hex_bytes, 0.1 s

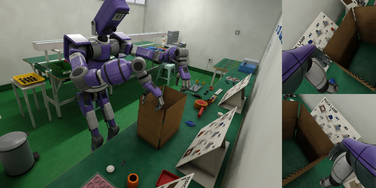R 86 428 709, -13 99 4, 96 13 -25, 58, tips 15 10 125, 21 82 126, 4 85 126, -13 82 121. L 295 428 964, -5 99 13, -35 -14 93, 54, tips 15 -11 124, 21 -79 125, 4 -83 125, -13 -85 122. Base. Camera 1522, 4 46 89, 100 -8 0

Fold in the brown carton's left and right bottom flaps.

86383A86C8008008007A480080F8008007EB8008017EC8008007EC80085D7BA86A80080080083F800800800800814800800814800800814800800800800
